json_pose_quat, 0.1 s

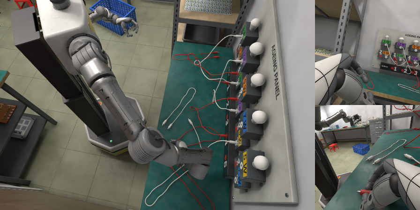R 270 -562 804, -59 33 -74, 49 87 0, 0, tips 18 39 122, 20 60 123, 7 47 76, -11 43 67. L 360 186 940, 17 -84 -52, -90 8 -42, 11, tips 17 -32 122, 18 -70 124, 7 -47 80, -11 -44 71. Base. Camera 142 -787 1868, 15 42 -90, 92 -38 -2
{"right": {"position": [0.270, -0.562, 0.804], "rotation": [0.348, -0.237, -0.903, -0.090], "gripper": 0.000, "thumb": [0.018, 0.039, 0.122], "index": [0.020, 0.060, 0.123], "middle": [0.007, 0.047, 0.076], "ring": [-0.011, 0.043, 0.067]}, "left": {"position": [0.360, 0.186, 0.940], "rotation": [0.202, 0.510, -0.707, 0.447], "gripper": 0.011, "thumb": [0.017, -0.032, 0.122], "index": [0.018, -0.070, 0.124], "middle": [0.007, -0.047, 0.080], "ring": [-0.011, -0.044, 0.071]}, "base": [0.000, 0.000, 0.000]}

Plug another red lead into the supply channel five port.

{"right": {"position": [0.270, -0.561, 0.802], "rotation": [0.349, -0.238, -0.902, -0.091], "thumb": [0.023, 0.074, 0.102], "index": [0.027, 0.029, 0.098], "middle": [0.007, 0.047, 0.073], "ring": [-0.011, 0.044, 0.064]}, "left": {"thumb": [0.016, -0.032, 0.122], "index": [0.018, -0.070, 0.123]}}
